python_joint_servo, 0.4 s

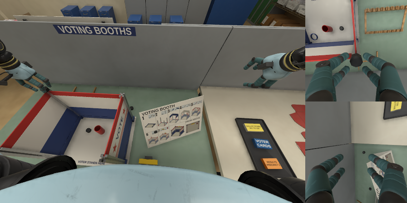R joints 108 89 -92 119 -102 79 32, 488 -396 479, 52 -7 -85, -85 0 -52, 56, tips 19 -37 131, 19 36 131, -19 36 131, -19 -36 131. L joints 80 77 -73 61 84 -95 -111, 443 613 377, 0 0 -100, 8 100 0, 31, tips 18 23 131, 19 -24 131, -19 -24 131, -19 23 131. Torso joints 813. Base. Camera 124 6 781, 55 4 -83, 7 -100 0
right.servo_j([1.882, 1.549, -1.605, 2.077, -1.776, 1.370, 0.560])
right.gripper.move(0.056)
right.move_thumb(0.019, -0.037, 0.131)
right.move_index(0.019, 0.036, 0.131)
right.move_middle(-0.019, 0.036, 0.131)
right.move_ring(-0.019, -0.036, 0.131)
left.servo_j([1.397, 1.342, -1.274, 1.057, 1.472, -1.658, -1.942])
left.gripper.move(0.031)
left.move_thumb(0.018, 0.023, 0.131)
left.move_index(0.019, -0.024, 0.131)
left.move_middle(-0.019, -0.024, 0.131)
left.move_ring(-0.019, 0.023, 0.131)
torso.move(0.813)
base.move(0.000, 0.000, 0.000)

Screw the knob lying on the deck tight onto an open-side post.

right.servo_j([1.883, 1.550, -1.604, 2.080, -1.776, 1.371, 0.560])
right.gripper.move(0.057)
right.move_index(0.019, 0.037, 0.131)
right.move_middle(-0.019, 0.037, 0.131)
right.move_ring(-0.019, -0.037, 0.131)
left.servo_j([1.422, 1.480, -1.223, 1.305, 1.506, -1.742, -1.521])
left.gripper.move(0.030)
left.move_thumb(0.019, 0.023, 0.131)
left.move_middle(-0.019, -0.023, 0.131)
